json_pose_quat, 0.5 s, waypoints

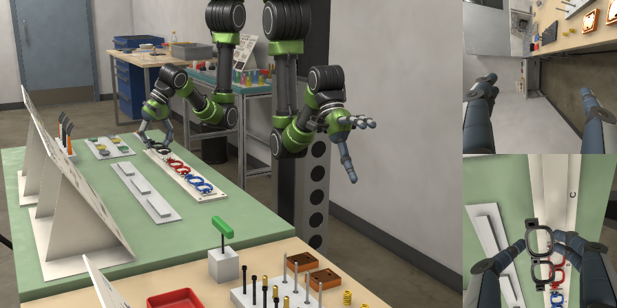R 427 -41 956, 0 1 -100, -100 -1 0, 40, tips 0 -30 145, 12 28 146, -12 28 146. L 162 691 1087, 17 94 -31, -5 -31 -95, 126, tips 0 75 145, 12 -74 147, -12 -74 147. Base. Camera 887 1573 1429, -40 -87 -30, -91 42 -2
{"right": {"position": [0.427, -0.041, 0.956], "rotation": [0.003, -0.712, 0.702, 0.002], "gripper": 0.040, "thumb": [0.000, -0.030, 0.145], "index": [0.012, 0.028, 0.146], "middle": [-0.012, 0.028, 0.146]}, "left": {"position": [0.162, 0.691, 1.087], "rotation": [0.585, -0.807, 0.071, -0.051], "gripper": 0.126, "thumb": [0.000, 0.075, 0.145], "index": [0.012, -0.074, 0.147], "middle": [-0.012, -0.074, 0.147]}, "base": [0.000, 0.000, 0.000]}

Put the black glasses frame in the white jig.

{"right": {"position": [0.394, -0.138, 0.929], "rotation": [0.000, -0.711, 0.703, 0.001], "gripper": 0.026, "thumb": [0.000, -0.022, 0.143], "index": [0.012, 0.023, 0.145], "middle": [-0.012, 0.021, 0.145]}}
